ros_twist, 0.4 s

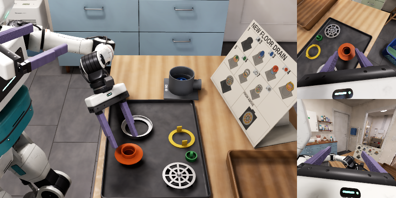R 317 -38 443, 44 90 -7, 89 -44 -7, 128. L 514 -14 93, 46 -35 -82, -61 -80 0, 70. Camera 770 -817 939, -17 76 -63, 98 22 1

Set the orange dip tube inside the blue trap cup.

right_twist: {linear: {x: 0.000, y: 0.000, z: 0.000}, angular: {x: 0.00, y: 0.00, z: 0.00}}
right_gripper: {position: 0.128}
left_twist: {linear: {x: 0.042, y: -0.031, z: -0.060}, angular: {x: 0.00, y: 0.00, z: 0.00}}
left_gripper: {position: 0.070}
